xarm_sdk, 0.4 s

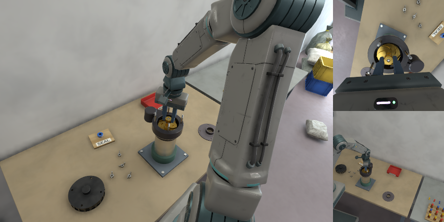R 387 -248 1016, 0 0 -100, 92 39 0, 24. Base. Camera 65 210 1529, 45 -61 -65, -75 -66 10
arm.set_servo_cartesian([387.2, -248.2, 1015.6, -179.9, -0.2, 113.2])
arm.set_gripper_position(183)
base.move(0.0, 0.0, 0.0)

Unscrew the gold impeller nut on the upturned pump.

arm.set_servo_cartesian([387.1, -248.2, 1020.4, -179.9, -0.2, 113.2])
arm.set_gripper_position(314)
